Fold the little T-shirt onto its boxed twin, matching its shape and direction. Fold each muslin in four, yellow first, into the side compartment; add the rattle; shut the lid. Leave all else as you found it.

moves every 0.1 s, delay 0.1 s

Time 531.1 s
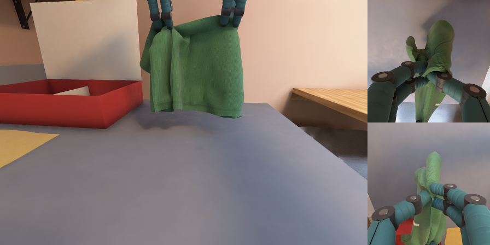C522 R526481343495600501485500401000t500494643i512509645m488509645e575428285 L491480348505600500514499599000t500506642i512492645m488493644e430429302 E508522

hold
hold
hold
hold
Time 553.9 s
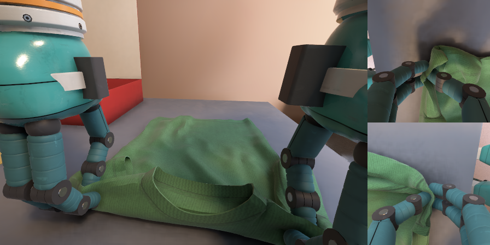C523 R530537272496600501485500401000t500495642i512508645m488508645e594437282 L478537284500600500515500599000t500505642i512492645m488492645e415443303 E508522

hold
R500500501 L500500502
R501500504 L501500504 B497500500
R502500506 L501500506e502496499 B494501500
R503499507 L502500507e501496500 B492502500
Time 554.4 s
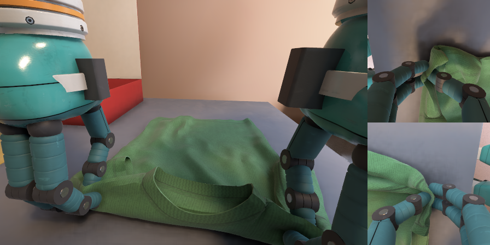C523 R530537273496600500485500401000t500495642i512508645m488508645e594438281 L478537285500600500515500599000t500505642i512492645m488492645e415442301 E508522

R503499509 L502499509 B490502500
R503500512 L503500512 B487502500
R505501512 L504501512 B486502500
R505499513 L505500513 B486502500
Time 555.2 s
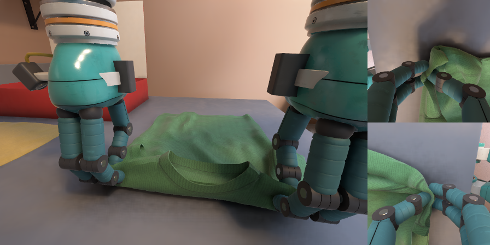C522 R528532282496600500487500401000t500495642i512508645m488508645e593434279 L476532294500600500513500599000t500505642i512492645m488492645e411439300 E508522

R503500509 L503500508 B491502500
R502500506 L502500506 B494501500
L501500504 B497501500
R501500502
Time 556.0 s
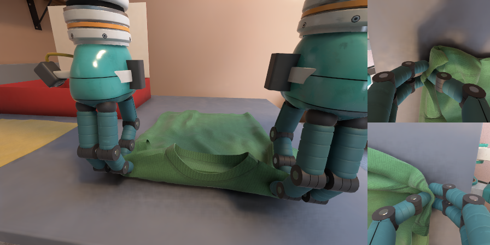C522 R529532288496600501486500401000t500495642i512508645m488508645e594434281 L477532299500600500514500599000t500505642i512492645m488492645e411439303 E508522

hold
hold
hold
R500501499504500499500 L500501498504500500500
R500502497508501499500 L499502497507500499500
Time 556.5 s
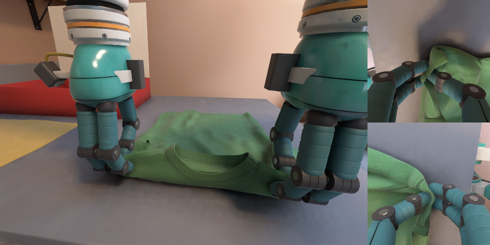C522 R529532288496600503486502401000t500495642i512508645m488508645e593434281 L477532299500600502514498599000t500505642i512492645m488492645e411438303 E508522

R500502496510501499500 L499502495510500498500
R500503495511501499500 L499503495511500498500
R499503495511501499500 L499503495511501499500
R499502496509501499500 L500502496509500499500t500485492
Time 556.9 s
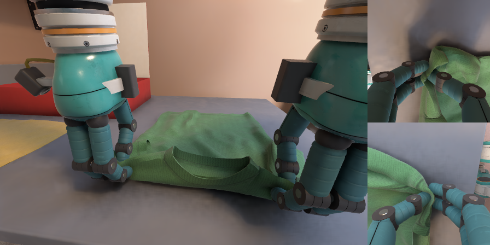C522 R528533286498598518485518403000t500495642i512508645m488508645e591434283 L476533298502598518514482597000t500505642i512492645m488492645e412439304 E508522

R499500497504500500500t500510495i500491496m500491496 L500500497504500499500t500491495i500510496m500509496
R500499497500500500500t500498500i500500499m500500499e499497500 L500499497499500500500t500502501i500500499m500499500
R500499497498500500500t500488503i500508501m500509501e500496499 L499499497497500500500t500512503i500492501m500492501
R500499498497500501500t500489503m500508501e501495497 L499499497497500500500m500492502
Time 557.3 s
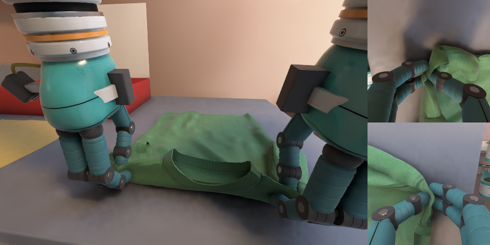C522 R528533285498598521485520403001t500491643i512509645m488509645e590434283 L476533297503598520514480597001t500508643i512491645m488490645e413439304 E508522

R500499498497500501500t500484503i500512502m500512502e503497497 L499499497497500500500t500515503i500488502m500488502e499497498
R499497498497500500500t500493501i500506501m500506501e502497498 L500497498498500501500t500507501i500494501m500494501
R499498497497499500500t500493500i500507500m500507500 L500498498497500501500t500507500i500493500m500493500
R499498498497499500500t500497500i500504500m500504500 L500499498497500500500t500503500i500496500m500497500
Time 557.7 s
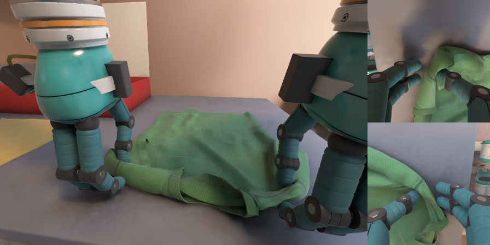C522 R526531282497599516485516402024t500479646i512519647m488520647e588432280 L473531293502599515514484598023t500521646i512481647m488480647e410437301 E508522

R500498498497500501500t500495500i500506500m500505500 L500498498497500500500t500505500i500494500m500495500
R500498497497500501500m500504500 L500498497497500501500m500496500
R500495495496500500500 L500495496497500501500
R499490494495500500500 L499492494496500500500
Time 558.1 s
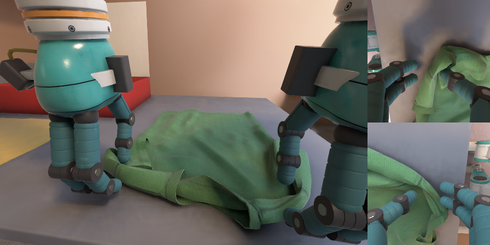C522 R525529280497599511485510402034t500474646i512525647m488525646e589430279 L473529292501599510514489598033t500526646i512475647m488475647e410436301 E508522

R499485495495500501500 L499489495496500500500
R501482497495499501500 L499487497495500501500
R506479502496499501500e511488486 L500484500496500501500
R510477507496500500500 L500481504497500500500
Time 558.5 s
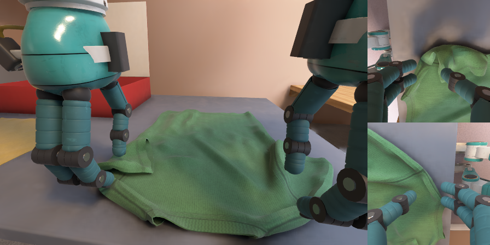C522 R527521279495600504486504401034t500474646i512525647m488525646e593426275 L473523291501600505514495599034t500526646i512475647m488475647e407433299 E508522

R512479511497500500500 L500479508497500500500
R513485513497500500500 L499481511497500501500
R513490516 L499485514498500501500
R514495518499500500500 L499491516
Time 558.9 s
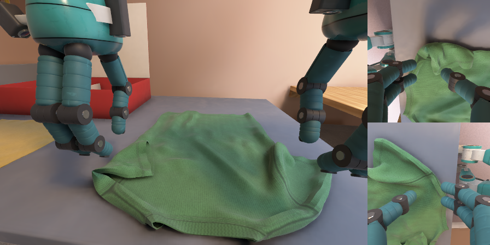C522 R534516286495600501486500401034t500474646i512525647m488525646e602426271 L475518297500600501514499599034t500526646i512475647m488475647e406431298 E508522

R513497521 L499494517499500500500
R513498523 L500496518
R512498524 L500497519
R512498524e503502498 L500498519e502499501
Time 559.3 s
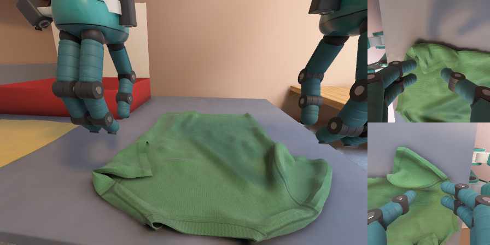C522 R540515296495600500486500401034t500474646i512525647m488525646e606428269 L475515304500600500514500599034t500526646i512475647m488475647e406431298 E508522

R511499523e501502500 L500499519
R510499522e500502501 L500499519
R508500520 L500500517
R507500517 L501500514
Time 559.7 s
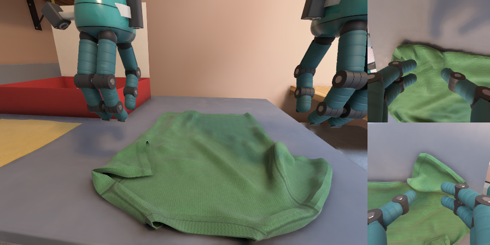C522 R544515306495600501486500401034t500474646i512525647m488525646e606429270 L475515312500600500514500599034t500526646i512475647m488475647e406432298 E508522

R504500510 L500500508
hold
hold
L500500500
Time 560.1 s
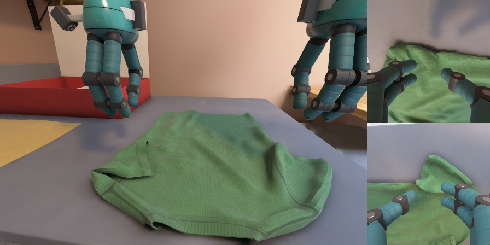C522 R545515308495600501486500401034t500474646i512525647m488525646e606430270 L475515314500600500514500599034t500526646i512475647m488475647e407432298 E508522

R499500500t500501500i500499500 L501500501t500499500m500501500
R494500500t500504499i500497499m500497499 L501500504500503500500t500496499i500503499m500504499
R488500500500499500500t500501500i500499500m500501500 L502500508500507500500t500498500i500502500m500502500
R484500500500498500500m500499500 L502501511500509500500t500495499i500504499m500504499
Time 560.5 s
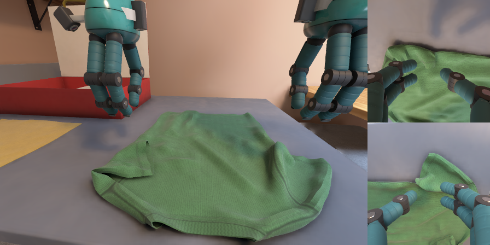C522 R542515308495600501487500401031t500476645i512524646m488524646e604429271 L476515316500600500520500598029t500524645i512477646m488477646e407432299 E508522

R483500500 L503501513500510500500t500501500i500501500m500500501
R481500499500498500500 L503500514500511500500t500501500m500499500
R479500499500498499500 L503500515500512500500i500499501
R478501499500498499500 L503500516500514500500
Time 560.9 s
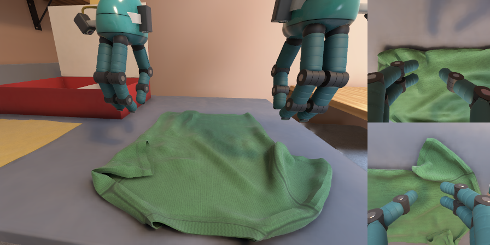C522 R535515308496600501489500401032t500475646i512524647m488524646e598429276 L477515322500600500534500594029t500524645i512477646m488477647e409434301 E508522

R477501499500498500500 L503501517501514500500
R476500499500498500500e479495510 L504501518501515500500
R475500498500498499500e477496511 L505501519500516500500
R475501498500498499500e478499511 L504501520500516500500
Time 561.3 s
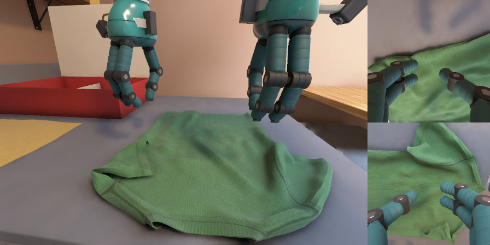C522 R524515307497600500492500400032t500475646i512524647m488524646e589428281 L479515330500600500555500584030t500524645i512477647m488477646e412437303 E508522

R475502498500497500500e478500510 L504502520500516500500
R474502497500497500500 L504502521501517500500
R474501497500497499500 L504501521501518500500
R474501497500497499500 L504501521500518500500
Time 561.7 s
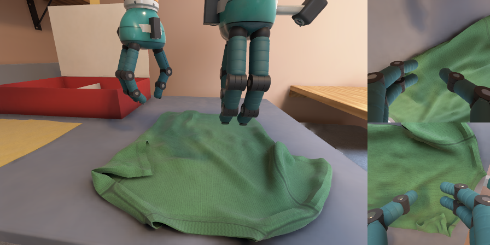C522 R512516306499600500497500400032t500475646i512524647m488524646e579428285 L480515340500600500576500565030t500524645i512477647m488477646e416440305 E508522

R474502497500497500500 L505503521500518500500
R475502496500498500500 L505503521501518500500e513504505
R476502496500498500500 L504502521501518500500
R477502496500497499500 L504502520500517500500
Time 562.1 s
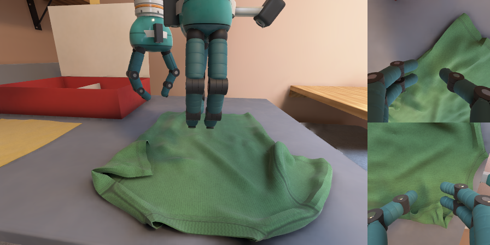C522 R499516303499600500501500400032t500475646i512524647m488524646e567429286 L480516347500600500591500542030t500524645i512477647m488477646e419442306 E508522

R478502496500497499500 L504504520500517500500
R479504496500497500500 L504504520501516500500
R480505497500497500500 L504505518501516500500
R481508496500497500500 L504509517500516500500
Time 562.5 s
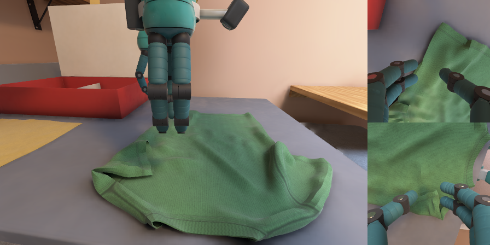C522 R490518301500600500505500400032t500475646i512524647m488524646e558430288 L482518355500600500598500519030t500524645i512477647m488477646e425446308 E508522

R482510496500497500500 L503512517500515500500
R484513496500497501500 L503514515500513500500
R486514496 L504514514501512500500
R488513496500498500500 L503514513501511500500
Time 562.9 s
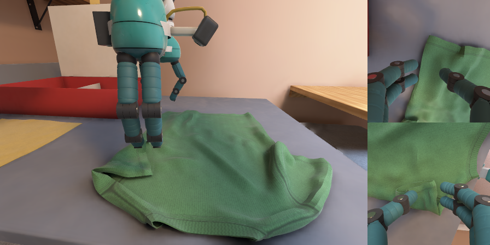C522 R484523300500600500509500400032t500475646i512524647m488524646e551434289 L483523361500600500600500502030t500524645i512477647m488477646e431452310 E508522

R488512496501498500500 L502513512500511500500
R489511497501498500500 L502512510500510500500
R492510497500498500500 L502510509501508500500
R496506498
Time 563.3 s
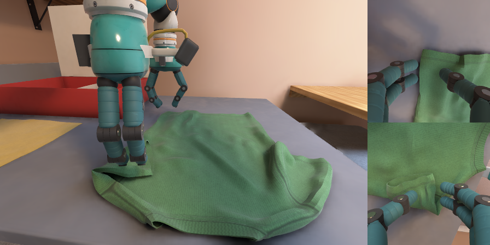C522 R479528298500600500512500401032t500475646i512524647m488524646e546437290 L484528365500600500599500487030t500524645i512477647m488477646e435457310 E508522

L501502502500501500500
L500500500
R500500500
Rt500499500i500501500m500501500 L499500500
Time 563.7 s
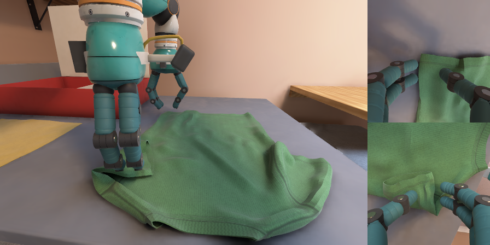C522 R479528298500600500512500401032t500475646i512524647m488524646e545437290 L484529366500600500599500486030t500524645i512477647m488477646e436458310 E508522

R500504501 L500503500
R500508501 L500506500
R500510501 L500509499
R500511501 L500509499
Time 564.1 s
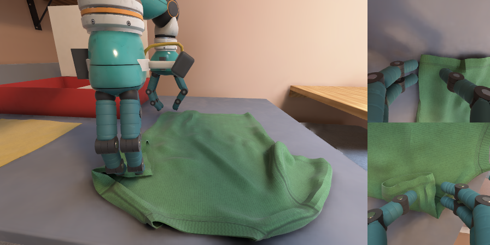C522 R479531298500600500512500401034t500474646i512525647m488525646e545439291 L484531366500600500599500486030t500524645i512477647m488477646e436459311 E508522

R500511501 L500508499
R500509501 L500507500
hold
hold
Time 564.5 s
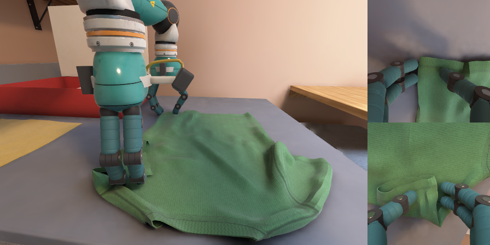C522 R479535299500600500512500401034t500474646i512525647m488525646e544441291 L484534365500600500599500486030t500524645i512477647m488477646e436460311 E508522

R500500500
Rt500506498i500495499m500496499
Rt500512496i500491497m500492498
R500500499t500516495i500488497m500489497
Rt500514495i500488497m500489497
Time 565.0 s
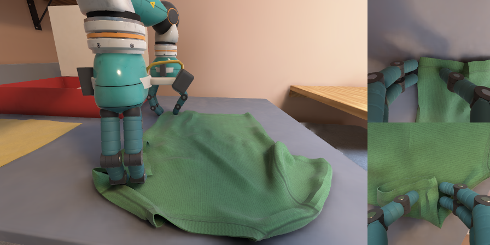C522 R479535299500600500512500401016t500484642i512518644m488518645e544441291 L484534365500600500599500486030t500524645i512477647m488477646e436460311 E508522

Rt500511497i500490498m500490498
Rt500491505i500504503m500504503
R500500499t500493505i500504503m500504503
Rt500498502i500500501m500501501
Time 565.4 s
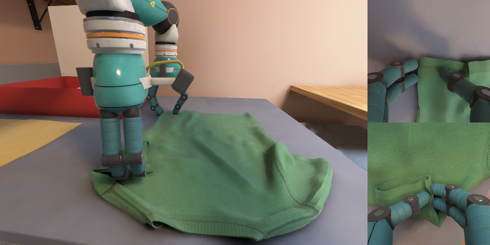C522 R479535298500600500512500401008t500488643i512513645m488514645e544441291 L484534365500600500599500486030t500524645i512477647m488477646e436460311 E508522

R500500499t500505499m500497499
R500500499t500506498i500495499m500495499
R500500499t500509497i500493498m500493498
R500500499t500506498
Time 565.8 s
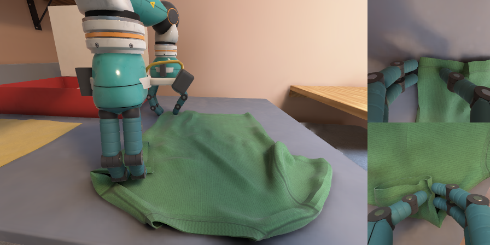C522 R479535298500600500512500401004t500490643i512511645m488512645e544441291 L484534365500600500599500486030t500524645i512477647m488477646e436460311 E508522

Rt500510496i500492497m500492497
R501500499t500507497i500494498m500494498
Rt500508497i500493498m500493498
R500500499t500510495i500491497m500491497
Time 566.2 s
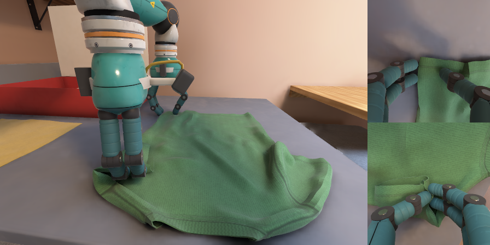C522 R479535298500600500512500401000t500495642i512507644m488508644e544441291 L484534365500600500599500486030t500524645i512477647m488477646e436460311 E508522

Rt500513494i500489496m500489496
R500500499t500514492i500488494m500488495
R500500499t500515492i500488494m500487495
Ri500488494
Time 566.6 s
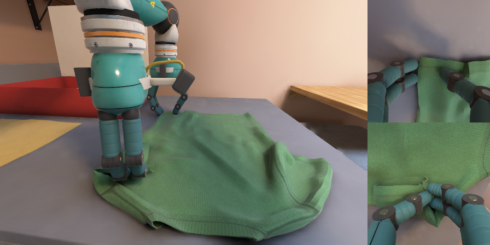C522 R479534297500600500512500401000t500496642i512506644m488508645e544441291 L484534365500600500599500486030t500524645i512477647m488477646e436460311 E508522

hold
Rm500487494
Rt500515492
hold
Ri500488494
hold
Rt500515491i500487494
Rm500486494
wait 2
Rt500516491 L500502500
L500503500
L500504500
L499505500
Lt500501501
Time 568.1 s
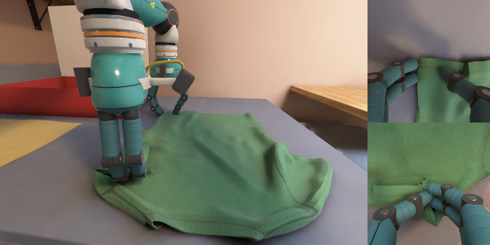C522 R482535299500600500512500401000t500496642i512505644m488507645e547441293 L487535368500600500599500486029t500523645i512477647m488477646e438461313 E508522

L499504500
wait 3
Li500501500
L499504500t500496499i500505499m500504499
L500504500t500490497i500510497m500509498
L501504500t500482494i500515495m500515496
Lt500480492i500516494m500516495
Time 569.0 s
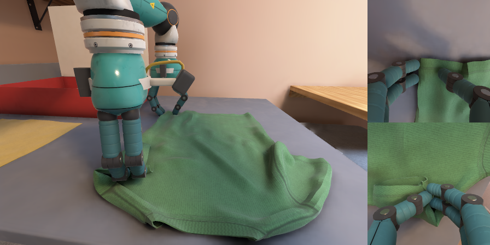C522 R479535297500600500512500401000t500496642i512505644m488507645e544441291 L485535366501600500599500486018t500517643i512483645m488482645e436461311 E508522

R500500500 L501502499t500485494i500513496m500513496
L502501499t500492498i500507499
L502502499t500496500i500505500m500504500
L502503500t500497500i500504500
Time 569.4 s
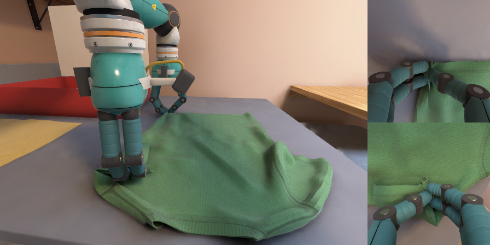C522 R479534297500600500512500401000t500496642i512505644m488507645e544441291 L485535365500600500599500486000t500506640i512491644m488491643e437461311 E508522

Lt500498500
L502504500
L503504499m500504499
L503504499t500496499i500506499m500505499
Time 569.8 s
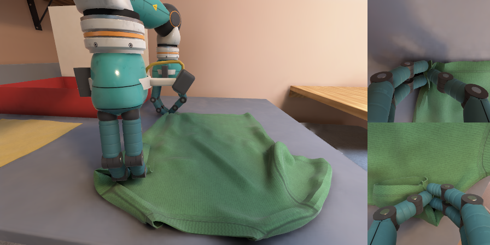C522 R482535299500600500512500401000t500496642i512505644m488507645e547441293 L488535368500600500599500486000t500506641i512491644m488490644e440461313 E508522

L503504499t500490496i500510496m500510496
L503504499t500488494i500512495m500512495
L503504499t500487494i500513495m500513495
L503504499
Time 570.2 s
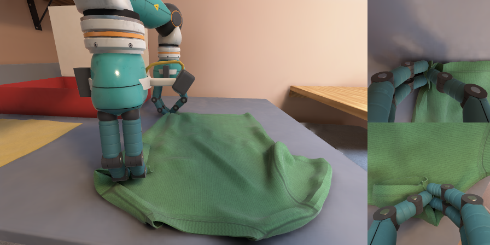C522 R482535299500600500512500401000t500496642i512505644m488507645e547441293 L489535367500600501599500486000t500506641i512491644m488491644e441461313 E508522

L503504499t500487493i500514494
Lt500487493m500513494
L502504499t500486493
hold
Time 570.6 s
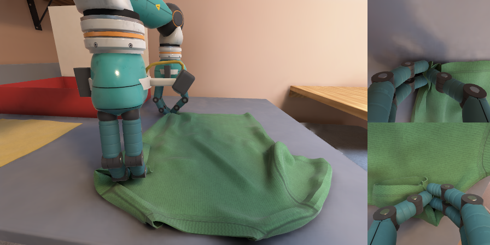C522 R479535297500600500512500401000t500496642i512505644m488507645e544441291 L487535365500600501599500486000t500505641i512492645m488492644e439461311 E508522

L501503499
hold
hold
L501504499
Li500515494
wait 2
R500498500e499494499 L498503500
R500494499 L495501501499501499500
